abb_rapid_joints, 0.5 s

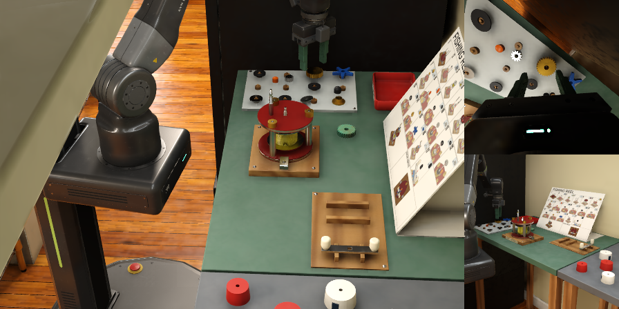R joints -55 45 77 0 58 95, 428 413 54, 0 -1 -100, 64 77 -1, 57. Torso joints 464. Base. Camera 729 -1367 1041, -24 78 -58, 96 26 -4
MoveAbsJ [-55.1,45.5,76.9,-0.4,58.0,94.9], vmax, fine, tool0;
g_MoveTo 56.7;
Set_torso [463.8];
Set_base [0.0,0.0,0.0];

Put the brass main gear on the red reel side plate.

MoveAbsJ [-55.8,47.3,75.1,-0.4,57.7,91.7], vmax, fine, tool0;
Set_base [-0.2,0.1,0.0];
